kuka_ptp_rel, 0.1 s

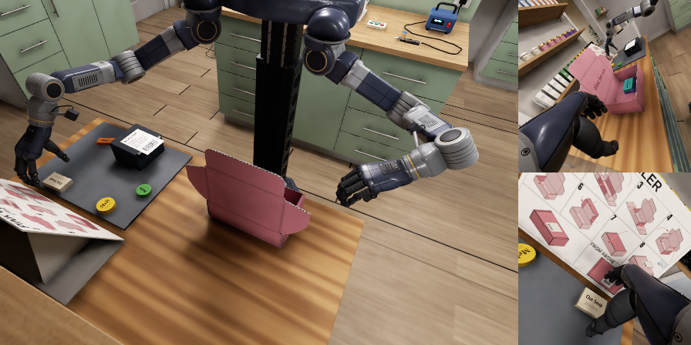R joints 45 67 -54 55 53 -66 -5, 667 -384 934, 0 0 -100, 100 5 0, 94, tips 15 -8 124, 21 101 125, 4 101 125, -13 102 122, -28 98 106. L joints 84 72 -61 71 114 -97 -71, 427 432 1023, 13 -23 -96, -46 85 -26, 58, tips 15 -10 125, 21 -83 125, 4 -84 125, -13 -84 121, -28 -86 109. Torso joints 567. Base. Camera 968 405 1609, -63 -27 -73, -43 90 4

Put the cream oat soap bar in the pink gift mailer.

R: PTP_REL {A1 -0.01, A2 -0.71, A3 -0.05, A4 -0.54, A5 -0.21, A6 0.87, A7 -0.57}
R: GRIP(94.0)
L: GRIP(57.6)
